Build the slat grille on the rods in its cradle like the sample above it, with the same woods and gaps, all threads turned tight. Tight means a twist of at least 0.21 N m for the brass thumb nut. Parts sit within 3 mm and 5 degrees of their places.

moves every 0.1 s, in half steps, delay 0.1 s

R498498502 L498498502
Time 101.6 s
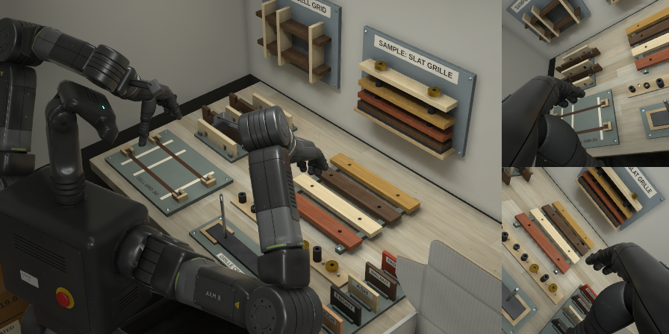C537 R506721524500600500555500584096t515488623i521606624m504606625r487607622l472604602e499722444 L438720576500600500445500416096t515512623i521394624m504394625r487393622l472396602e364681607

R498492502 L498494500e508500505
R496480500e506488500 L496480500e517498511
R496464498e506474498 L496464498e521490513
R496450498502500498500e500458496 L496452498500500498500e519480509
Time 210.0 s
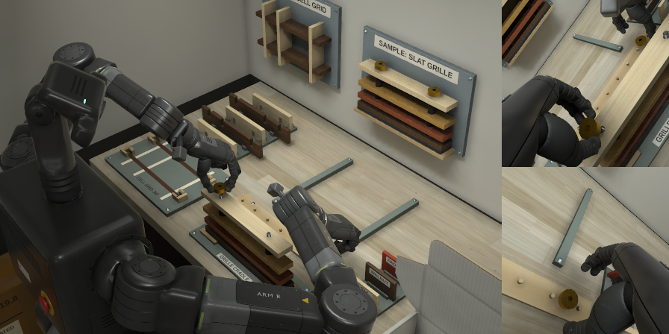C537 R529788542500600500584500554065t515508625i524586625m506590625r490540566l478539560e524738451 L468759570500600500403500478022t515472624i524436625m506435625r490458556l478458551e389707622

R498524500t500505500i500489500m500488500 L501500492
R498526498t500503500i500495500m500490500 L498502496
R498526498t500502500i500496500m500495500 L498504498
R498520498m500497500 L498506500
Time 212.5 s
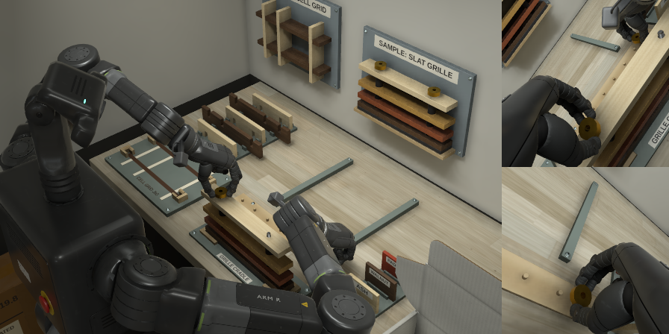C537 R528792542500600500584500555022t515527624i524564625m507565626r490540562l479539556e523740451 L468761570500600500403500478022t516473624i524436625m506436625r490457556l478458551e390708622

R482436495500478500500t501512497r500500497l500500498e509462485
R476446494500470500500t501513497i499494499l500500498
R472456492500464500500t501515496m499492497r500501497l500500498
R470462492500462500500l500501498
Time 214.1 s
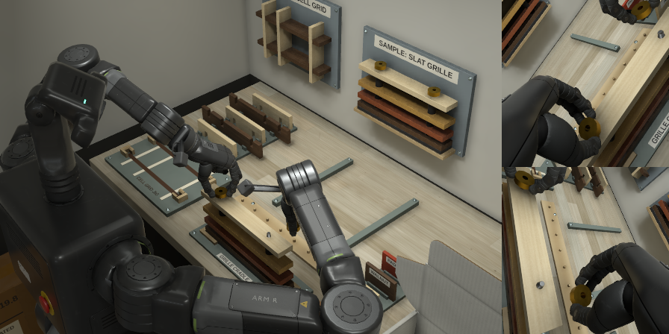C537 R506758537500600500499500600021t515528624i524564625m506565626r490542556l478542551e525723438 L468761570500600500403500478022t516473624i524436625m506436625r490457556l478458551e390708622

R460492491500490500500
R476496494
R492498497
hold
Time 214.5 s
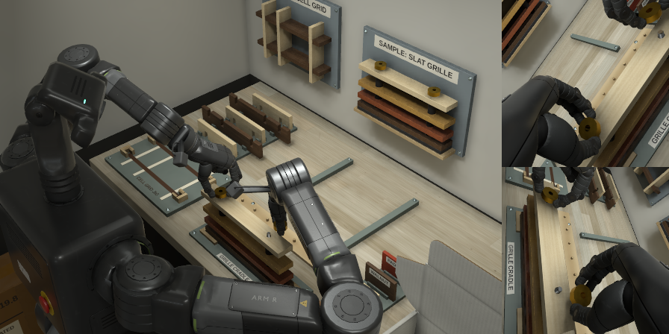C537 R500758536500600500495500600021t515528624i524564625m506565626r490542556l478542551e525722439 L468761570500600500403500478022t516473624i524436625m506436625r490457556l478458551e390708622

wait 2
R486498497
R474500496502500500500
R468502498502500498500
R472502498502500498500
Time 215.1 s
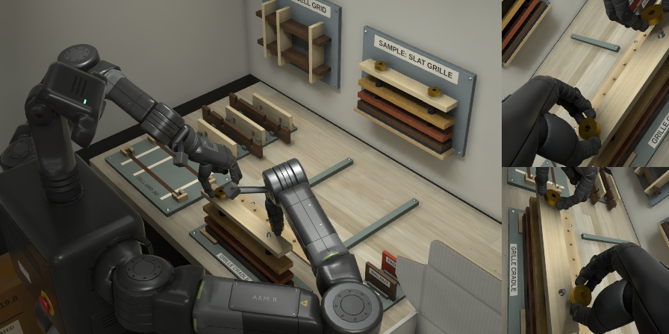C537 R497758536500600501495499600021t515528624i524564625m506565626r490542556l478542551e525723439 L468761570500600500403500478022t516473624i524436625m506436625r490457556l478458551e390708622

R480502497
R488502497
R494502498
R498504500
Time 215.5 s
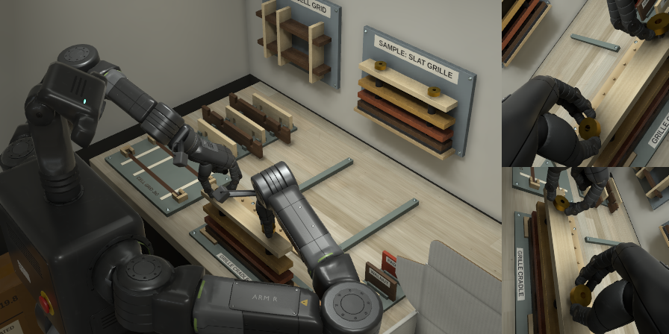C537 R494759536501600501495499600021t515528624i524564625m506565626r490542556l478542551e525723440 L468761570500600500403500478022t516473624i524436625m506436625r490457556l478458551e390708622

R498506500
R498506498
R498504498t500514496m500491496r500501500
hold
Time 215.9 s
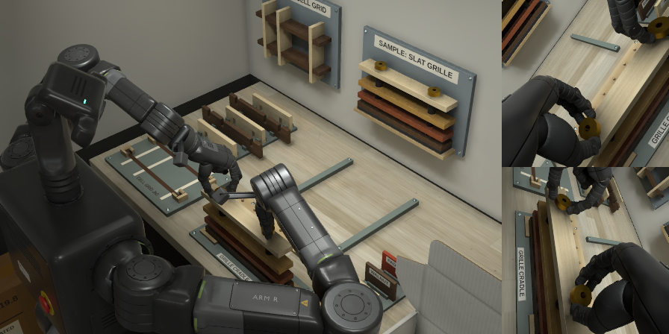C537 R494760536501600501495499600021t515528624i524564625m506565626r490542556l478542551e525724440 L468761570500600500403500478022t516473624i524436625m506436625r490457556l478458551e390708622

hold
hold
R498498498502512500500t500516495m500491496 L498498498500512500500t502483495i498509498m500508497
R498498498502526500500t500517495i499493497m500490496 L498498498500526500500
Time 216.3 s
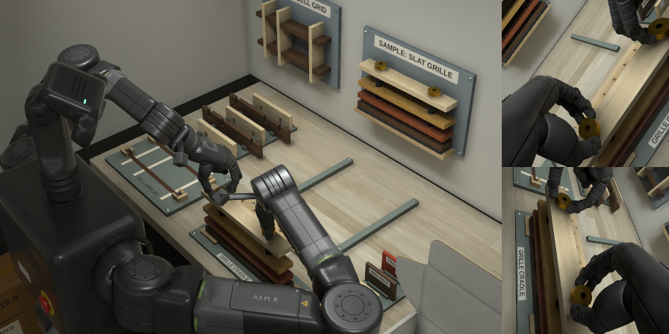C537 R494760536501600501496499600021t515528624i524563625m506564625r490543556l478542551e525724440 L468761569500600500402500478022t516473624i524436625m506436625r490457556l478458551e390708622

R498498498500544500500 L498498498500544500500
R500496498500558500500i499493498e504490530 L498500498500558500500t501483495e466500504
R500496500500562500500 L498500498500562500500
R500496500502558500500 L498498498500556500500
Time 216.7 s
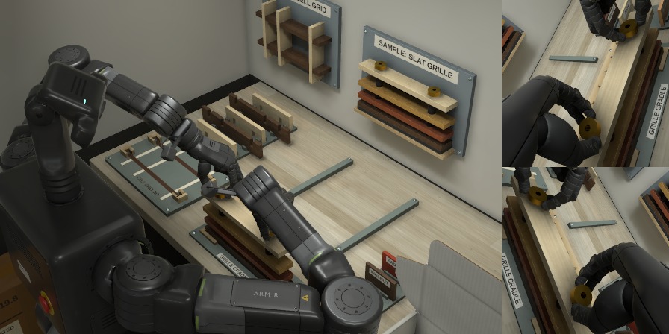C537 R494761536501600501534498594021t514528624i524563625m507565625r490543556l478542551e526723445 L468761569500600500402500517022t516472624i524436626m506436625r490457556l478458551e383709623

R500496498502536500500t503517496 L498498498500536500500
hold
R500496498500502500500
L500498498500500500500
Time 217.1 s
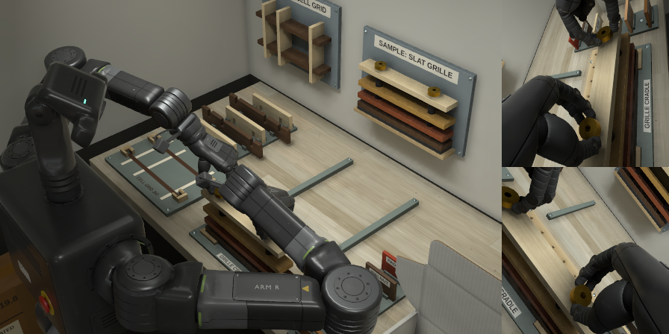C537 R494760536501600502549498587021t515528625i524563625m507565625r490543556l478542551e526723448 L468761569500600500405500533022t516473624i524436626m506436625r490457556l478458551e382710623

hold
hold
R498498498500498500500t501513497i499495499m499492497 L498498498500512500500
R498498498498496500500t500504499i500498499m500497499 L498498498500526500500
